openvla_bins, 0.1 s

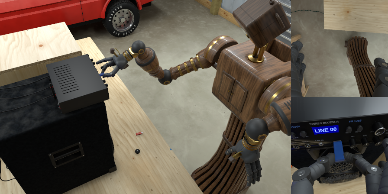R -225 -127 1381, -80 58 12, -38 -65 65, 11, tips 0 -15 144, 23 82 143, 0 13 146, -23 82 143. L 388 282 1036, 1 73 68, -46 -60 65, 126, tips 0 76 145, 23 -74 147, 0 -74 147, -23 -74 147. Camera 2270, -1 -73 -68

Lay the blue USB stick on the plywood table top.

131 127 130 128 128 128 0 128 128 128 128 127 129 128 128 128 128 127 129 128 128 128 128 128 128 255 128 128 128 128 128 128 128 128 128 128 128 128
